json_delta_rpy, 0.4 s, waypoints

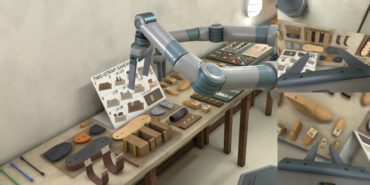R 804 -153 53, 0 0 -100, 3 100 0, 47. L 623 501 364, 20 0 -98, 0 100 0, 128. Base. Camera -21 1701 1001, 42 -78 -46, -89 -44 -8

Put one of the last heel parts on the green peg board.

{"right": {"position": {"x": 0.5, "y": -1.3, "z": -51.3}, "rotation": {"roll": 0.0, "pitch": 0.1, "yaw": 0.5}}, "left": {"position": {"x": -0.3, "y": -0.2, "z": 0.5}, "rotation": {"roll": -0.3, "pitch": -0.3, "yaw": 0.0}}}
